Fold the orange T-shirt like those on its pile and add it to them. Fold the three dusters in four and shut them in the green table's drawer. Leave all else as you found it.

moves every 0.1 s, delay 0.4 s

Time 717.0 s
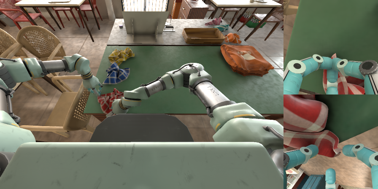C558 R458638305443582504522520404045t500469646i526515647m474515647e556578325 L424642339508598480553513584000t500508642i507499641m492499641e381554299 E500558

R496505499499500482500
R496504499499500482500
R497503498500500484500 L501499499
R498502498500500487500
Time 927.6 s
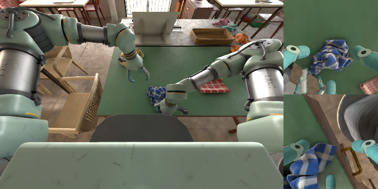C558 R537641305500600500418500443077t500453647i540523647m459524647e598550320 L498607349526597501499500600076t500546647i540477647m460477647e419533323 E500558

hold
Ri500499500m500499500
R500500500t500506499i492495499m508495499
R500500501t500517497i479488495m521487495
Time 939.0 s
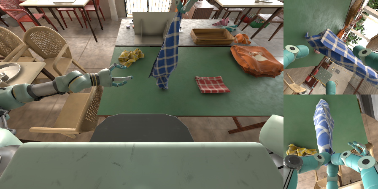C558 R536529355482598500419485443000t500491643i506505641m495506641e589491302 L479599344581534548471453583079t500548647i541476647m459476647e371570281 E500558

hold
hold
hold
hold
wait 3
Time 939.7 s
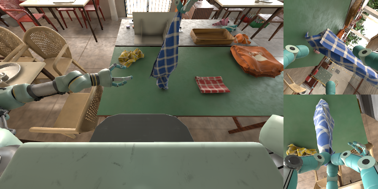C558 R536529355482598500419485443000t500491643i506505641m495506641e589491302 L479599344581534548471453583079t500548647i541476647m459476647e371570281 E500558

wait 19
R501499499500501500500 L503500499502500501500
R501499499500502500500 L506501499503501501500t500499500i499501500m501501500
R501499498500503500500 L509502500505502502500t500495499i494504499m506504499
R501499498500503500500 L512503501506502503500t500497500i498501500m502502500
R501499498500504500500 L514504501507502503500t500493499i491505499m509505499
R501499498500504500500 L514504501507502503500t500500501i499500500m501500500
R501499498500504500500 L514504501507503503500t500500501i501500500m499500500
R501499498500504500500 L514505501507503504500t500501500i502499500m498499500
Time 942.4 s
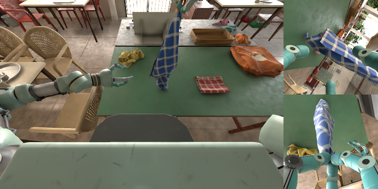C558 R536529355482598500418485445000t500491643i506505641m495506641e589491302 L480600344581534548472450582076t500546647i540477646m460477647e372572281 E500558

R501499499501504500500 L515505501507503504500t500499500e512514509
R501499499501504500500 L515505501507503504500i499500500m501500500e512516508
R501498499500504500500 L514504501507502503500t500494499i493504499m507504499
R500498498500505500500 L514504502507502503500t500497500i498501501m502501501
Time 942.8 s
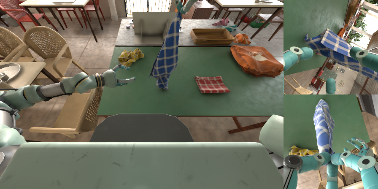C558 R536529355483598501415485449000t500491643i506505641m495506641e589491302 L485601345581533548477442578069t500543647i537479646m464479646e375576285 E500558

R500499498500505500500 L514504502507502503500t500492499i491505499m509505499
R500499498500504500500 L514504502508503504500t500500501i501500501m499500501e512513507
R501499498500504500500 L514505501508503504500i501500500m499500500e512514506
R501499498500504501500 L514505501507503504500t500501500i502499500m498499500e513515506
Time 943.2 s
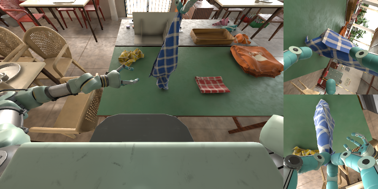C558 R536529355483598502413486452000t500491643i506505641m495506641e590491302 L489603346581533548481436575066t500541647i536479646m465479646e378580286 E500558

R501499498500504501500 L514504501507503504500
R501499498500504500500 L514505501507503503500
R500499499500504500500 L514504501507502503500t500494499i494503499m506503499e513513505
R500499499500504500500 L514505501507502503500t500497500i498501500m502501500e513513505
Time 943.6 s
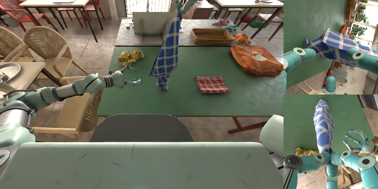C558 R536529355483598502411486456000t500491643i506505641m495506641e590491301 L493605347582532548486430570058t500538647i532482646m468482646e382585288 E500558

R500499499500504500500 L513504501507502504500t500494499i493504499m507504499e514513505
R500499498500504500500 L513504501507503504500t500490497i487508496m513508496e513512505
R501499498500504500500 L511503502507502503500t500499500i498501500m502501500
L509503501505502502500t500504502i504498502m496498502
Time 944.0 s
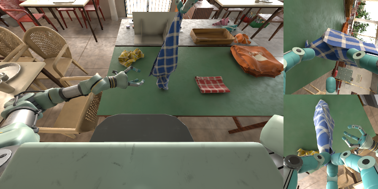C558 R536529355483598503409485461000t500491643i506505641m495506641e590491301 L497607347582531548491424564057t500536646i532482646m468482646e385589290 E500558

R500498498501502500500 L506501500t500506502
hold
Lt500501500
Lm499499500
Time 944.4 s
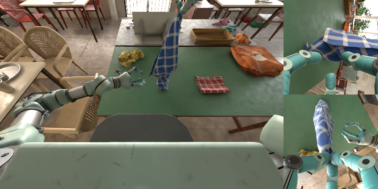C558 R536529355483598504408485465000t500491643i506505641m495506641e590491301 L502609348582531548496419559036t500528644i522488644m478488644e389593291 E500558

R501499499
hold
hold
hold
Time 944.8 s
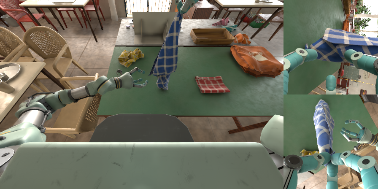C558 R536529355483598505407485466000t500491643i506505641m495506641e590491301 L503609349582531548498418557051t500534646i529484647m471484647e391594292 E500558

L499499499
hold
hold
hold
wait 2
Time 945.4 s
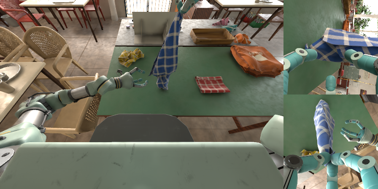C558 R536529355483598505407485466000t500491643i506505641m495506641e591491301 L503609349582531548497418557051t500534646i529483647m470483647e390594292 E500558

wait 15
L502499503t500499500i499500500m501501500e504503502
L504499507t500497500i498501500m503502500e508504504
L508499513t500494498i491505497m509505497e512506507
L510499517t500497500i497502500m503502500e515505510
L511500519t500495499i493504498m507504498
L512500518t500489497i486508495m514508495
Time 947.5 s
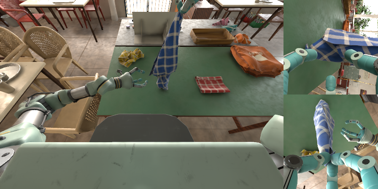C558 R536529355483598505407485466000t500491643i506505641m495506641e591491301 L503609349582531548498418557051t500534646i529483647m471483647e390594291 E500558

L512499516t500499500i498501500m502501500
L512499514t500495499i493504498m507504498
L513499513t500505502i508495503m492496503
L513499512i505497502m495497502
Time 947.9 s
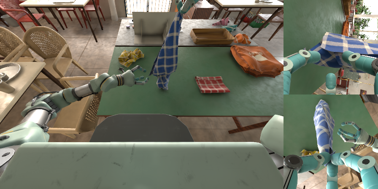C558 R536529355483598505407485466000t500491643i506505641m495506641e591491301 L506610355582531548498418557037t500528646i523487645m477487645e396596295 E500558

L513499511t500503502
L513500510t500502501
L513500508t500496499i495503499m505503499
L513499507t500498500i500500501m500500501
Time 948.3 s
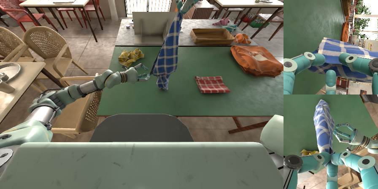C558 R536529355483598505407485466000t500491643i506505641m495506641e591491301 L509610359582531548498418557025t500523645i517490644m483490644e399596298 E500558

L511499505t500495498i495503498m506503498
L509498503t500500501i502499501m498499501
L506499501t500501501
hold
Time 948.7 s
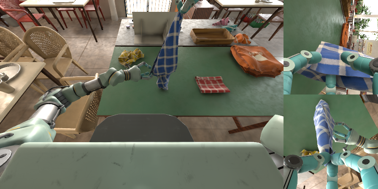C558 R536529355483598505407485466000t500491643i506505641m495506641e591491301 L513610363582531548498418557035t500526646i521488646m478488646e403596301 E500558

hold
hold
hold
hold
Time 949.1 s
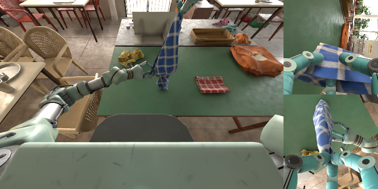C558 R536529355483598505407485466000t500491643i506505641m495506641e590491301 L517610365582531548498418557031t500524646i520488646m480489646e407596303 E500558

hold
hold
hold
hold
hold
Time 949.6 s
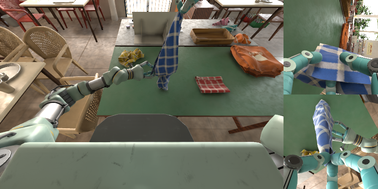C558 R536529355483598505407485466000t500491643i506505641m495506641e591491301 L517610365582531548498418557033t500525647i521488647m479488647e407597303 E500558

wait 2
Lt500498499i498501499m502501499
Lt500494498i492504497m508504497
Lt500496500i497502500m503502500
Lt500493497i491505496m509505496
L501498498t500502501i502499502m498499502
Lt500495498i494504497m506503497
Lt500504502i504498502m496498502
Lt500499500i498501500m502501500
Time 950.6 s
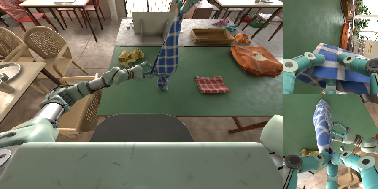C558 R536529355483598505407485466000t500491643i506505641m495506641e591491301 L517610365582531548498418557024t500520646i517490645m483490645e407597303 E500558

Lt500490495i487508493m514508493
Lt500500501i501499501m499499501
Lt500492497i491505495m509505495
Lt500507503i507496504m493496504
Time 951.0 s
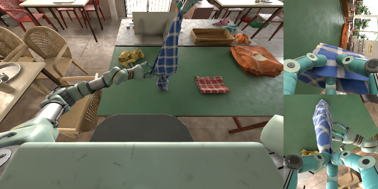C558 R536529355483598505407485466000t500491643i506505641m495506641e591491301 L517610365582531548498418557019t500519645i515492645m485491645e407597303 E500558

Lt500503502i506497503m494497503
Li507496504
Li503498502m497498502
Lt500494497i491505496m509505496
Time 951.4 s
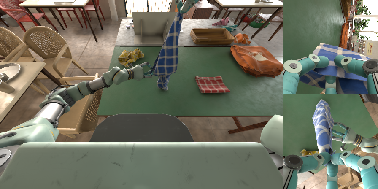C558 R536529355483598505407485466000t500491643i506505641m495506641e591491301 L517610365582531548498418557007t500514644i509495643m491495643e407597303 E500558

Lt500498499i498501499m501501499
Lt500491496i489506494m511506494
Lt500499502i502499502m498499502
Lt500497499i495503498m505503498
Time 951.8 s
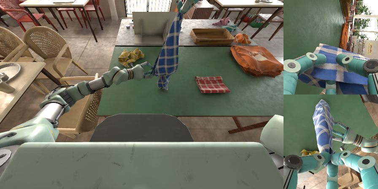C558 R536529355483598505407485466000t500491643i506505641m495506641e591491301 L517610365582531548498418557019t500518646i515491646m485491646e407597303 E500558

Lt500488493i483509489m517509489
Lt500478485i472516477m528516477
Lt500477485i471516474m529516474
Lt500478485
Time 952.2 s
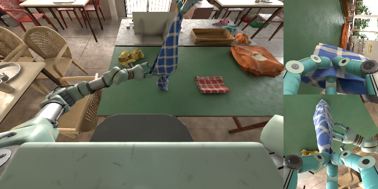C558 R536529355483598505407485466000t500491643i506505641m495506641e591491301 L517610365582531548498418557006t500512645i509495644m491495644e407597303 E500558

hold
hold
hold
hold
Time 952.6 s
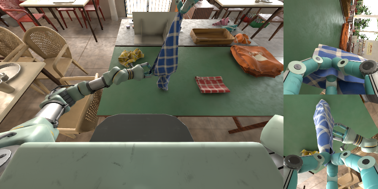C558 R536529355483598505407485466000t500491643i506505641m495506641e591491301 L517610365582531548498418557000t500509643i506498642m493497642e407597303 E500558

hold
hold
hold
hold
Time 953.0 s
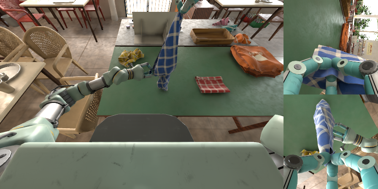C558 R536529355483598505407485466000t500491643i506505641m495506641e591491301 L517610365582531548498418557000t500509643i506498642m493497642e407597303 E500558

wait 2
R499499500500499500500 L498494495499500502500
R497500501500497500500 L495488491496499504500
R496502504500495500500 L490478485493499507500
R494503506500494500500 L488473481490498509500e488468513
R494504508501493500500 L489469478489498511500e490461517
